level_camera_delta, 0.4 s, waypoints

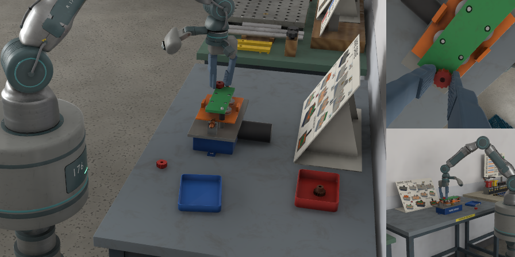R 83 797 1832, -1 100 -1, -98 -1 -20, 27. Base. Camera 941, 1 46 89, 100 -2 0

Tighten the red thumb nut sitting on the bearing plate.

R505500512501613499474 B500500500
